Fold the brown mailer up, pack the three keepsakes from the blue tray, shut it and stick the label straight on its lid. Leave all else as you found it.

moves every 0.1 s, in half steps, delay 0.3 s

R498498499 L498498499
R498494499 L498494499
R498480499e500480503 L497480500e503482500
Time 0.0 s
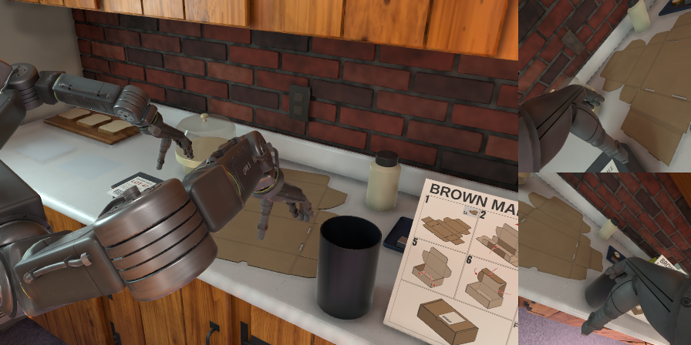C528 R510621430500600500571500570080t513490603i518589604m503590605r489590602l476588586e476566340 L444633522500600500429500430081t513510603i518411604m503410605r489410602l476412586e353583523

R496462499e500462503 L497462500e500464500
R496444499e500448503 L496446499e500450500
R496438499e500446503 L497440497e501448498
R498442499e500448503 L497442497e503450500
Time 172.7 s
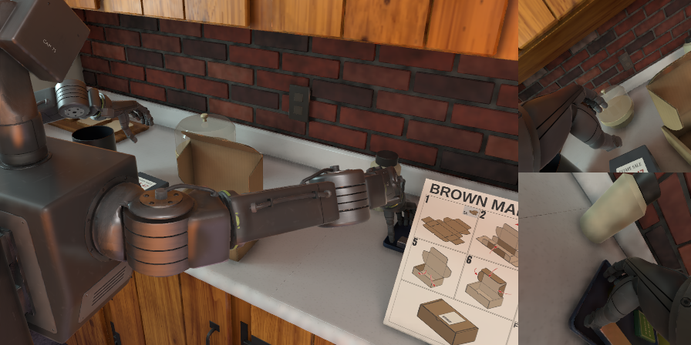C528 R588668492519598491555498584070t513498604i518580605m503581605r489581602l476581589e534599415 L424612524536591523456537418054t512494605i518428606m503427606r490427602l477425591e326599480

R452504491
R446504496t504500500
R440502503502500504500
R434502515504500505500t506499500
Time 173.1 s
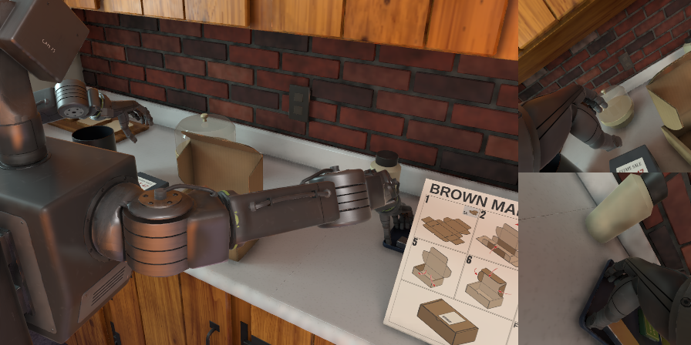C528 R584670492519598491555497584070t509498604i517581605m503581605r489581602l476581589e535596413 L424612524536591523456537418054t512494605i518428606m503427606r490427602l477425591e326599480

R429502524504500505500t507499501
R427502529505500506500i501499501
R425502532505500506500t508500501e489496523
R425502534505500506500e486496526
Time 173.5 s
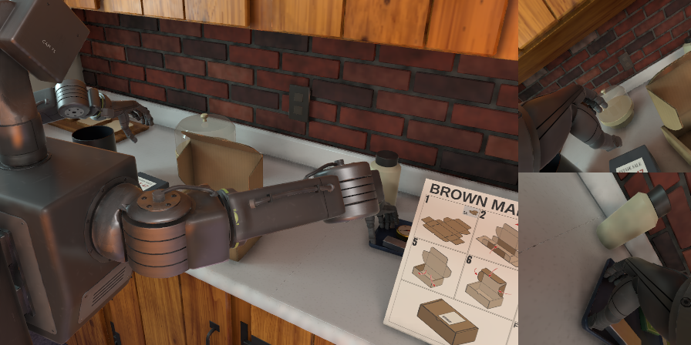C528 R573670494517598492555497584070t509498604i517580605m503581605r489581602l476581589e536594412 L424612524536591523456537418054t512494605i518428606m503427606r490427602l477425591e326600480

R425502534505500506500t509501500e485498525
R425504534505500506500t504504501m500499500e483500525
R425504534505500506500t502511501i500497500m500497500
R427504533505498506500t502516501i500494500m500496500
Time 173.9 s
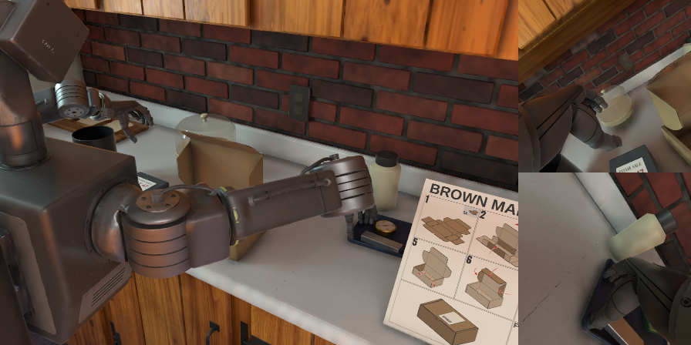C528 R561669500514599494555498584071t511497604i517580606m503581605r489581602l476581589e534592415 L424612524536591523456537418054t512494605i518428606m503427606r490427602l477425591e326600480

R433504531505500506500t503514501
R439504530505500506500t503509501i501496500m500499500
R448504526504500505500t504503500i501500500m500501500
R455506523t504499500i501501500m500502500
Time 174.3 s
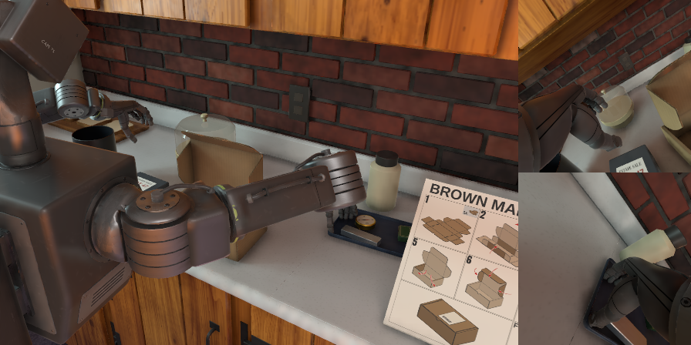C528 R549669506509599496555498584060t509504605i517577606m503577605r489581602l476581589e531592420 L424612524536591523456537418054t512494605i518428606m503427606r490427602l477425591e326600480

R457504522505498502500t505498500i501502500
R460504518t505497500i501502500m500502500e484500518
R470504512503500503500t505497500
Rt505497501i501502500
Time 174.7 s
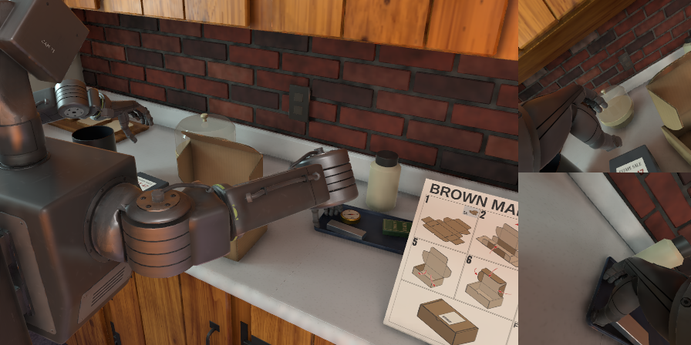C528 R541669510507600498555498584060t508505604i517577606m503579605r489581602l476581589e529593423 L424612524536591523456537418054t512494605i518428606m503427606r490427602l477425591e326600480

Rt505497501
R496504500
Rt505497500
Ri501501500
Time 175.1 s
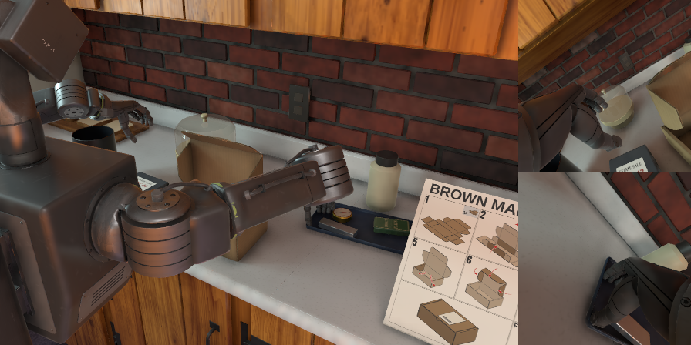C528 R537669512506600499555498584064t508502605i517578606m503580605r489581602l476581589e528593425 L424612524536591523456537418054t512494605i518428606m503427606r490427602l477425591e326599480

hold
R497500499
R499480498
R505456496i500501500
R520444482500498500500t503497500i500502500m500501500
R534452460496496502500
R554472436494494505500
